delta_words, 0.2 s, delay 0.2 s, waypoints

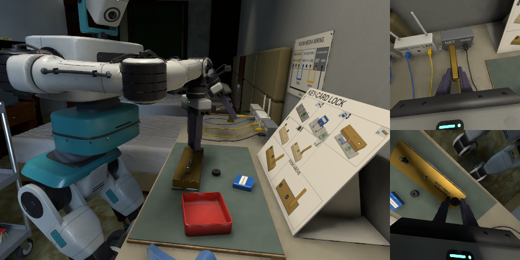R 7 284 738, 0 100 0, -45 0 89, 33. L 185 240 1005, 57 82 -5, -9 0 -100, 21. Base. Camera 344, 1 30 95, 100 -4 0

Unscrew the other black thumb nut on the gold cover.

R right 1 down 1 cw 50 L right 0 tipaway 0 close 10 B500500500
